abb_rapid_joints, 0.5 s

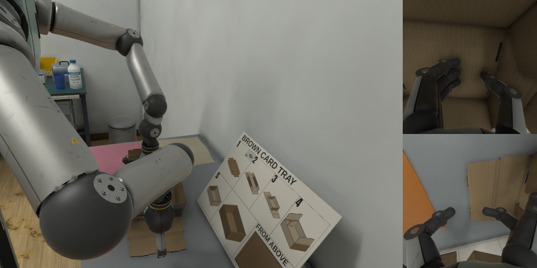R joints 36 59 -68 113 -68 -31 51, 362 -262 51, 2 9 -100, 18 98 10, 48, tips 0 -36 135, 23 103 129, 0 29 131, -23 101 131. L joints 75 10 -121 90 -56 -15 69, 417 29 20, 0 0 -100, 19 98 0, 37, tips 0 29 144, 23 -26 146, 0 -26 146, -23 -25 146. Torso joints 855. Base. Camera 202 -793 670, 39 80 -45, 91 -41 8
T_ROB_R: MoveAbsJ [35.5,58.8,-68.1,113.0,-68.5,-30.7,51.2], vmax, fine, tool0;
T_ROB_R: g_MoveTo 48.1;
T_ROB_R: Set_thumb [0.0,-36.3,134.9];
T_ROB_R: Set_index [23.0,102.5,129.1];
T_ROB_R: Set_middle [0.0,29.5,130.5];
T_ROB_R: Set_ring [-23.0,101.1,130.6];
T_ROB_L: MoveAbsJ [75.2,9.6,-120.9,89.8,-56.2,-14.7,68.6], vmax, fine, tool0;
T_ROB_L: g_MoveTo 36.6;
T_ROB_L: Set_thumb [0.0,28.7,144.1];
T_ROB_L: Set_index [23.0,-26.3,145.7];
T_ROB_L: Set_middle [0.0,-25.5,145.8];
T_ROB_L: Set_ring [-23.0,-25.0,145.9];
Set_torso [855.4];
Set_base [0.0,0.0,0.0];

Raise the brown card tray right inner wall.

T_ROB_R: MoveAbsJ [34.6,58.2,-68.5,110.8,-66.4,-31.0,48.9], vmax, fine, tool0;
T_ROB_R: g_MoveTo 42.8;
T_ROB_R: Set_thumb [0.0,-31.3,128.4];
T_ROB_R: Set_middle [0.0,27.2,130.4];
T_ROB_R: Set_ring [-23.0,103.0,128.7];
T_ROB_L: MoveAbsJ [74.1,9.4,-121.5,88.4,-55.0,-15.0,67.7], vmax, fine, tool0;
T_ROB_L: g_MoveTo 39.5;
T_ROB_L: Set_thumb [0.0,29.8,145.1];
T_ROB_L: Set_index [23.0,-26.4,146.7];
T_ROB_L: Set_middle [0.0,-26.6,146.3];
T_ROB_L: Set_ring [-23.0,-27.9,146.9];
Set_torso [854.3];
